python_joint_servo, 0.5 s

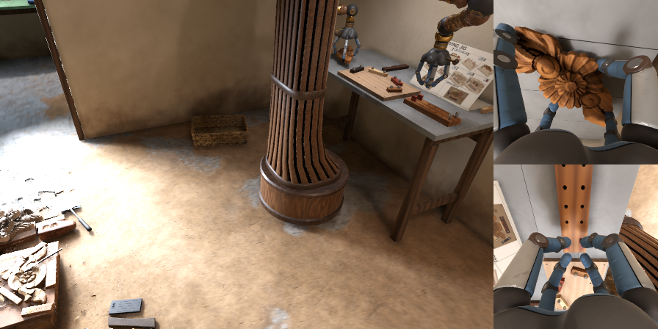R joints 77 87 -122 130 65 -68 -77, 446 -367 143, 0 0 -100, -71 70 0, 33, tips 0 -26 179, 26 0 178, 0 26 179, -26 0 179. L joints 89 56 -108 111 51 -87 -10, 513 435 59, 2 0 -100, -78 63 -1, 109, tips 0 63 179, 130 1 170, -1 -65 179, -120 1 176. Torso joints 464. Base. Camera -1059 -1568 808, 31 75 -58, 93 -37 1
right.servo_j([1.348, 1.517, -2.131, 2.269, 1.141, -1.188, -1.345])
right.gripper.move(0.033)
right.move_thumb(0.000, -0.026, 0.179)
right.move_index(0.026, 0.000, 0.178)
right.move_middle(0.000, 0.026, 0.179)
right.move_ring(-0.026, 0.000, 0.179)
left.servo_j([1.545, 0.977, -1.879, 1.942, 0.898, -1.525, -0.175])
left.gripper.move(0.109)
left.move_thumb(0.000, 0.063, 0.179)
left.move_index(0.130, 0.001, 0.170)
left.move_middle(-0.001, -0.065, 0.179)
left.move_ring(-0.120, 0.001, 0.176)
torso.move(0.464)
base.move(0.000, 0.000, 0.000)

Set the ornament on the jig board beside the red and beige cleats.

right.servo_j([1.347, 1.517, -2.131, 2.267, 1.142, -1.188, -1.346])
right.move_index(0.026, 0.000, 0.179)
right.move_middle(0.000, 0.027, 0.179)
left.servo_j([1.504, 1.075, -2.008, 2.127, 0.925, -1.508, -0.502])
left.gripper.move(0.094)
left.move_thumb(0.000, 0.039, 0.173)
left.move_index(0.122, 0.000, 0.174)
left.move_middle(0.001, -0.028, 0.168)
left.move_ring(-0.116, 0.000, 0.177)
